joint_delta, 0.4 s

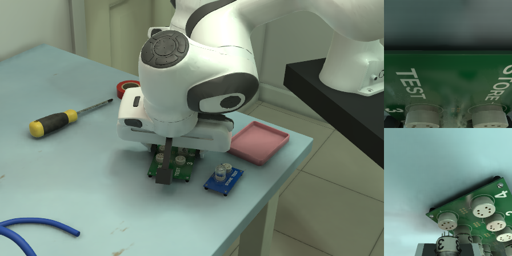R joints -51 45 61 128 -75 32 40, 606 -220 48, 26 11 -96, -38 92 0, 17. L joints 33 57 3 70 29 56 -105, 645 -117 16, -23 -36 -90, 84 -54 0, 74. Camera 980 660 595, -36 -77 -53, -92 40 4

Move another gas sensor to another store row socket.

R483494523505518511487483 L499503501498499500501487
